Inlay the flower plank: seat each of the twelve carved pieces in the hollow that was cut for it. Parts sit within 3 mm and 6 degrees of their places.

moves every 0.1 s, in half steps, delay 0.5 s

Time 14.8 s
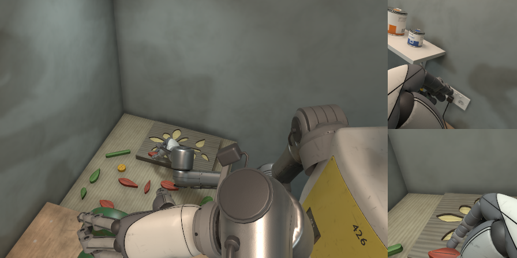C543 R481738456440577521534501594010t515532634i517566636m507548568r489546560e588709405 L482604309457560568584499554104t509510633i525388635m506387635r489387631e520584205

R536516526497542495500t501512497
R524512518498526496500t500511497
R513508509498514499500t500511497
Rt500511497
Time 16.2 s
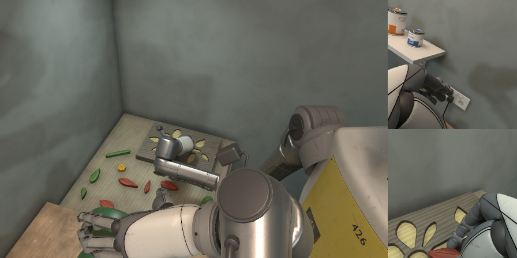C543 R502744472476584549590500544010t515532634i517566636m507548568r489546560e568710398 L482604309457560568584499554104t509510633i525388635m506387635r489387631e520584205

Rt500512497
R501502498500502500500t500512497
R503510497500504500500t500511497
R503514497500504500500t500511497
R501514498t500511497
R503512500t500512497
R503510500503500503500t500512497
R503506500505500504500t500512497
R503506497509500505500t500511497
R503506497512500508500t500511497
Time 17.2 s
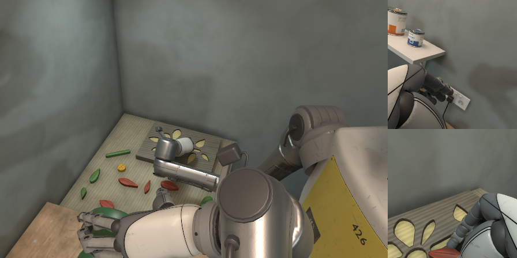C543 R502746472477584550591500542010t515532634i517566636m507548568r489546560e568710397 L482604309457560568584499554104t509510633i525388635m506387635r489387631e520584205

R504506495515500507500t500512497
R504504495515500507500t500512497
R504504495515500507500t500512497
R503502497512500508500t500511497
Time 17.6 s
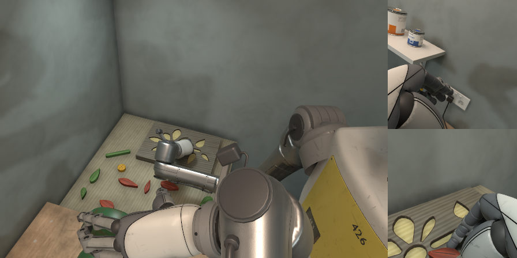C543 R502748472476583551591500542010t515532634i517566636m507548568r489546560e568710397 L482604309457560568584499554104t509510633i525388635m506387635r489387631e520584205

R503500497t500511497
Rt500512497
Rt500512497
Rt500512497
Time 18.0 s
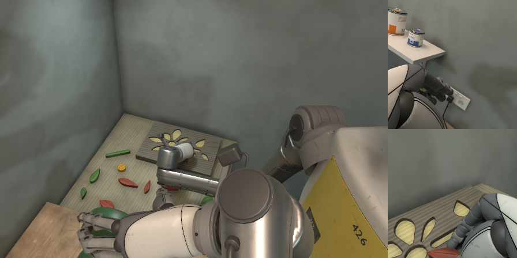C543 R502749472472576559591500542010t515532634i517566636m507548568r489546560e571711395 L482604309457560568584499554104t509510633i525388635m506387635r489387631e520584205

Rt500506499i501494499
R503498500502500501500t500499500i500499500
Ri500501500
hold
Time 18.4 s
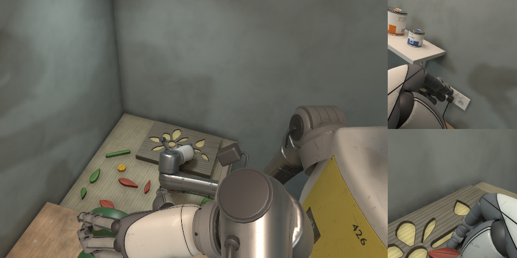C543 R503750472470572563591501542010t515532634i517566636m507548568r489546560e572711394 L482604309457560568584499554104t509510633i525388635m506387635r489387631e520584205

Rt500499500i500501500
Ri500501500
R501496498t499495500i499505500m500500501r500500501
Rt499491499i500509499m500500502r500498505
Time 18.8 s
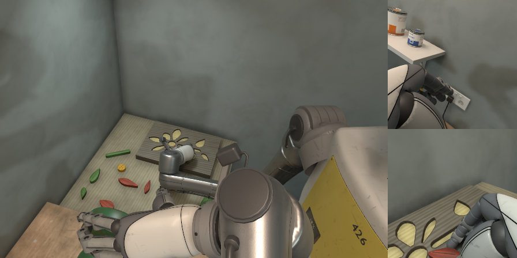C543 R503750472470572563591501542011t515530634i517567636m507548568r489546560e572711394 L482604309457560568584499554104t509510633i525388635m506387635r489387631e520584205

R501490498t498489500i500511500m500499507r500497507
R503482500t498491500i500510500r500497507
R500472497500498500500t499496500m500500507r500499506
R495462496m500500506e499498507
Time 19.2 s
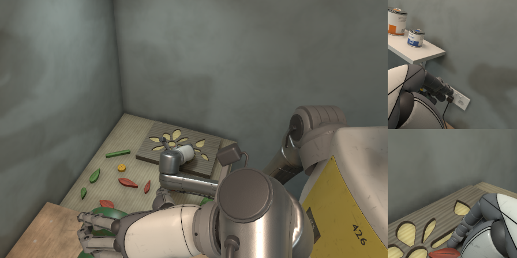C543 R503750472470572563591501542013t515530634i517569636m507548568r489546560e573711394 L482604309457560568584499554104t509510633i525388635m506387635r489387631e520584205

R481460486500492500500t500501500
R460464476500482500500r500500501
R435476462500470500500
R410488451500462500500
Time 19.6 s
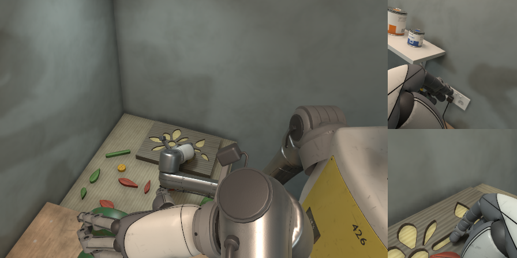C543 R503748472470572563591501542029t513519634i516580636m507547574r489543567e573711394 L482604309457560568584499554104t509510633i525388635m506387635r489387631e520584205

R396498443500456500500e476496503
R392506441500452500500e477494509
R392514441500452500500e474494509
R392520441500452500500e467492508
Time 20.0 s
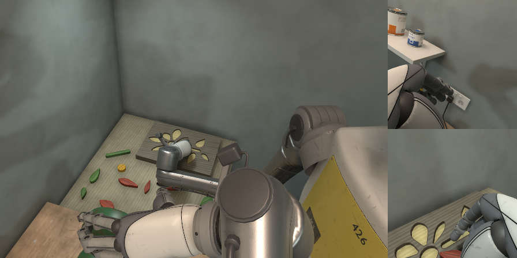C543 R496740468464572560586501550031t513518634i516583636m507547580r489543571e572711395 L482604309457560568584499554104t509510633i525388635m506387635r489387631e520584205

R404524446500456500500e468492509
R420526455499464502500
R447524470499474502500
R470518482499484502500
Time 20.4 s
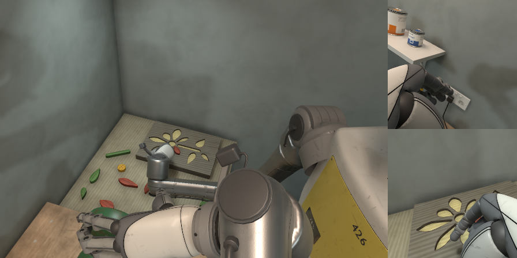C543 R474741456448572546567501575031t513518634i516583636m507547580r489543571e568710395 L481604309457560568584499554104t509510633i525388635m506387635r489387631e520584205

R490510494
hold
hold
hold
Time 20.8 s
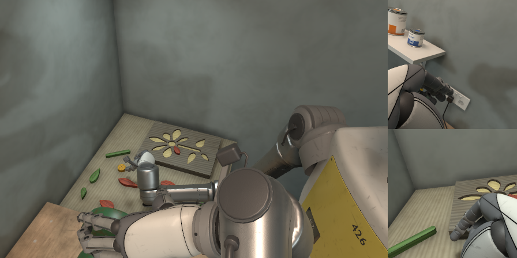C543 R454746445438572530544500590031t513518634i516583636m507547580r489543571e561709396 L482604309457560568584499554104t509510633i525388635m506387635r489387631e520584205

R492510506t500503500i500495500
R483522514t501505500i500494500
R476528519500498500500i500494500
R476528519t501504500i500494500
R481520513t501504500i500493500
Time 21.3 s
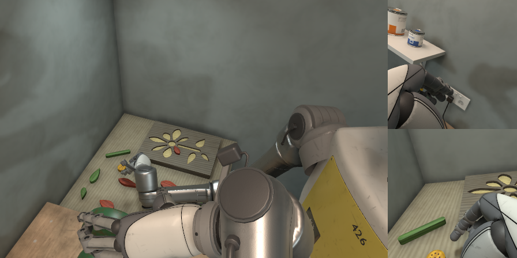C543 R451748444436572527539501592031t513518634i516583636m507547580r489543571e560708397 L482604309457560568584499554104t509510633i525388635m506387635r489387631e520584205

R488510505i500493500
Rt500504500i500493499
R501498498t500502500i500496499
Rt500506499i501493498m500500499r500500499
